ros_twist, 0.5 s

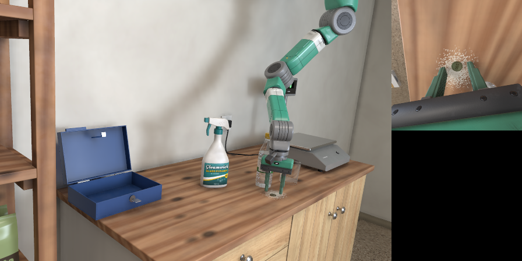R 440 -140 26, 0 0 -100, -1 -100 0, 42. Base. Camera 1660 -38 470, -92 -32 -20, -34 94 7

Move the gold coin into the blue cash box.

twist: {linear: {x: -0.002, y: -0.002, z: -0.029}, angular: {x: 0.00, y: 0.00, z: 0.00}}
gripper: {position: 0.042}
cmd_vel: {linear: {x: 0.000, y: 0.000}, angular: {z: 0.000}}
